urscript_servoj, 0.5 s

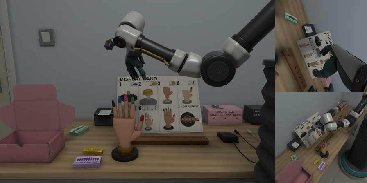R joints 34 9 81 -35 -106 31, 483 -411 292, -37 -19 -91, 54 -84 -5, 70, tips 15 4 124, 23 89 125, 7 89 125, -9 40 66, -21 39 60. Torso joints 459. Base. Camera 362 423 387, 15 -97 -18, -99 -15 -2
servoj([0.6004, 0.1605, 1.4221, -0.6050, -1.8578, 0.5351])
rq_move(70)
set_thumb([0.015, 0.004, 0.124])
set_index([0.023, 0.089, 0.125])
set_middle([0.007, 0.089, 0.125])
set_ring([-0.009, 0.040, 0.066])
set_little([-0.021, 0.039, 0.060])
set_torso([0.459])
set_base([0.000, 0.000, 0.0000])

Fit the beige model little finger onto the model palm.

servoj([0.5937, 0.1672, 1.4245, -0.5992, -1.8547, 0.5372])
rq_move(71)
set_thumb([0.015, 0.005, 0.124])
set_ring([-0.009, 0.040, 0.065])
set_little([-0.021, 0.039, 0.059])
set_base([0.000, 0.000, -0.0001])
